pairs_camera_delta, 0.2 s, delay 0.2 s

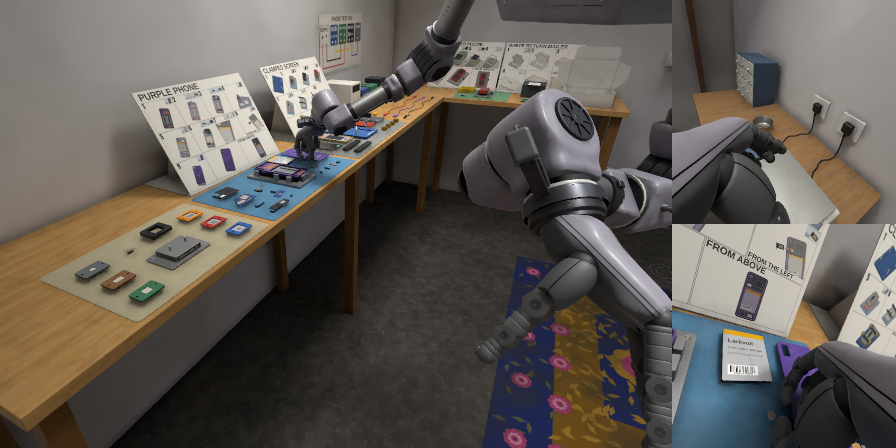R -102 -213 1332, -4 89 45, -50 -41 76, 4, tips 16 33 108, 22 60 110, 5 44 74, -11 40 66, -27 38 59. L 170 125 295, -48 88 -4, -73 -37 58, 96, tips 15 12 123, 26 -105 124, 5 -106 125, -16 -106 122, -40 -102 103. Base. Camera 457, -1 -88 -48

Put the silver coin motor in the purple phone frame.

R: position x=-4 y=+11 z=+4 rotation rx=+0.0 ry=+0.4 rz=+0.2 grip=+1 thumb thumb_x=+0 thumb_y=+0 thumb_z=+0 index index_x=+0 index_y=-1 index_z=+0 middle middle_x=+0 middle_y=+0 middle_z=+0 ring ring_x=+0 ring_y=+0 ring_z=+0 little little_x=+0 little_y=-1 little_z=+0 | base forward=+0 left=+0 turn_left=+0.0
